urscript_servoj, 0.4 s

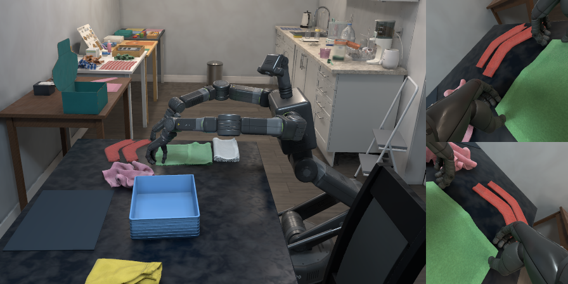R joints 109 21 -103 64 82 -53 33, 717 -98 780, -7 0 -100, 96 27 -7, 29, tips 15 25 124, 21 69 125, 4 69 125, -12 69 122, -27 71 109. L joints 116 26 -113 69 89 -47 34, 705 132 781, -7 0 -100, -96 26 7, 29, tips 15 -25 124, 21 -69 125, 4 -69 125, -12 -70 122, -28 -71 109. Torso joints 133. Base. Camera 481 2012 1632, -2 -93 -37, -100 1 2
servoj([1.9097, 0.3697, -1.7949, 1.1129, 1.4395, -0.9206, 0.5759]) # right
rq_move(179) # right
set_thumb([0.015, 0.025, 0.124]) # right
set_index([0.021, 0.069, 0.125]) # right
set_middle([0.004, 0.069, 0.125]) # right
set_ring([-0.012, 0.069, 0.122]) # right
set_little([-0.027, 0.071, 0.109]) # right
servoj([2.0159, 0.4457, -1.9760, 1.2094, 1.5570, -0.8282, 0.5870]) # left
rq_move(178) # left
set_thumb([0.015, -0.025, 0.124]) # left
set_index([0.021, -0.069, 0.125]) # left
set_middle([0.004, -0.069, 0.125]) # left
set_ring([-0.012, -0.070, 0.122]) # left
set_little([-0.028, -0.071, 0.109]) # left
set_torso([0.133])
set_base([0.000, 0.000, 0.0000])

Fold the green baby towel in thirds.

servoj([1.8995, 0.3700, -1.7972, 1.1138, 1.4304, -0.9117, 0.5811]) # right
rq_move(196) # right
set_thumb([0.016, 0.032, 0.123]) # right
set_index([0.021, 0.066, 0.125]) # right
set_middle([0.004, 0.067, 0.125]) # right
set_ring([-0.012, 0.063, 0.122]) # right
set_little([-0.027, 0.065, 0.109]) # right
servoj([2.0059, 0.4458, -1.9780, 1.2109, 1.5469, -0.8197, 0.5941]) # left
rq_move(196) # left
set_thumb([0.016, -0.032, 0.123]) # left
set_index([0.021, -0.066, 0.125]) # left
set_middle([0.004, -0.067, 0.125]) # left
set_ring([-0.012, -0.064, 0.122]) # left
set_little([-0.028, -0.066, 0.109]) # left
